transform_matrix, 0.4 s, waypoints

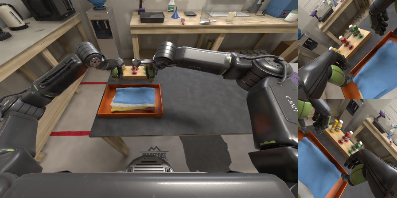R 532 -7 122, 1 2 -100, 95 30 1, 21, tips 16 29 124, 21 65 126, 4 65 125, -13 65 122, -28 67 110. L 536 171 120, 1 -1 -100, -97 23 -1, 22, tips 15 -28 124, 21 -65 125, 4 -65 126, -13 -65 122, -28 -67 109. Base. Head 0 52. Camera 98 1 495, 61 0 -79, 0 -100 0
right matrix: -0.303 0.953 0.008 0.532 0.953 0.303 0.020 -0.007 0.016 0.014 -1.000 0.122; gripper: 0.021; thumb: 0.016 0.029 0.124; index: 0.021 0.065 0.126; middle: 0.004 0.065 0.125; ring: -0.013 0.065 0.122; little: -0.028 0.067 0.110
left matrix: -0.230 -0.973 0.011 0.536 -0.973 0.230 -0.007 0.171 0.004 -0.012 -1.000 0.120; gripper: 0.022; thumb: 0.015 -0.028 0.124; index: 0.021 -0.065 0.125; middle: 0.004 -0.065 0.126; ring: -0.013 -0.065 0.122; little: -0.028 -0.067 0.109
base: 0.000 0.000 0.000
head: 0.000 0.909

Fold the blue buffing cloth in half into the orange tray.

right matrix: -0.294 0.956 0.008 0.521 0.956 0.293 0.019 -0.012 0.015 0.013 -1.000 0.163; gripper: 0.022; thumb: 0.015 0.029 0.124; index: 0.021 0.064 0.125; middle: 0.004 0.064 0.126
left matrix: -0.222 -0.975 0.011 0.529 -0.975 0.222 -0.007 0.176 0.005 -0.013 -1.000 0.163; index: 0.021 -0.064 0.126
head: 0.002 0.909
